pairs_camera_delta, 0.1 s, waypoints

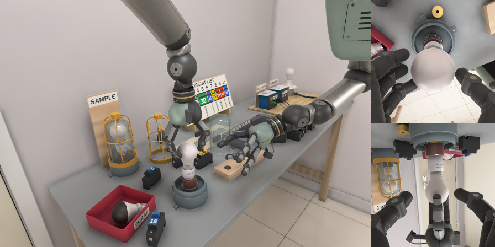R 125 81 696, -90 43 0, 18 37 -91, 57, tips 0 -38 145, 23 100 131, 0 36 146, -23 99 132. L 5 73 662, 6 92 38, 97 -13 18, 64, tips 0 40 145, 23 -39 147, 0 -42 147, -23 -27 145. Base. Camera 494, -6 -92 -38

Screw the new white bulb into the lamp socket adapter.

R: position x=+0 y=+0 z=+0 rotation rx=+0.0 ry=+0.4 rz=+0.1 grip=+1 thumb thumb_x=+0 thumb_y=-1 thumb_z=+0 index index_x=+0 index_y=+3 index_z=-3 middle middle_x=+0 middle_y=+1 middle_z=+0 ring ring_x=+0 ring_y=+4 ring_z=-4 | L: position x=+0 y=-38 z=-8 rotation rx=-0.4 ry=-4.6 rz=-2.0 grip=+27 thumb thumb_x=+0 thumb_y=+16 thumb_z=+0 index index_x=+0 index_y=-14 index_z=+0 middle middle_x=+0 middle_y=-14 middle_z=+0 ring ring_x=+0 ring_y=-28 ring_z=+1 | base forward=+0 left=+0 turn_left=+0.0
